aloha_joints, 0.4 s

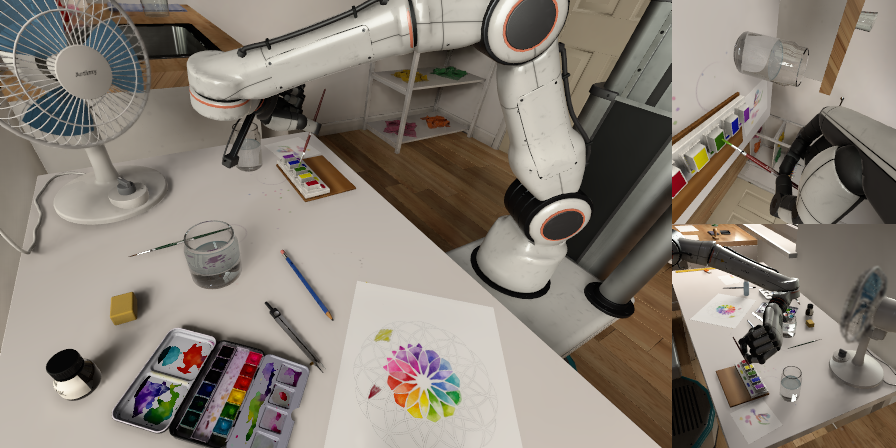R joints 28 26 85 -103 125 -2, 365 -398 131, -90 2 -45, 2 -100 -8, 0, tips 24 56 155, 27 77 156, 9 64 89, -15 61 80, -31 57 75. Torso joints 241. Base. Camera 686 247 436, -41 -66 -63, -87 48 7
[0.480, 0.456, 1.484, -1.801, 2.189, -0.040, 0.00, 0.024, 0.056, 0.155, 0.027, 0.077, 0.156, 0.009, 0.064, 0.089, -0.015, 0.061, 0.080, -0.031, 0.057, 0.075, 0.241, 0.000, 0.000, 0.000]

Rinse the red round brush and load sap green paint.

[0.473, 0.450, 1.493, -1.802, 2.195, -0.037, 0.00, 0.026, 0.061, 0.152, 0.028, 0.072, 0.153, 0.009, 0.064, 0.089, -0.014, 0.061, 0.080, -0.031, 0.056, 0.075, 0.241, 0.000, 0.000, 0.000]
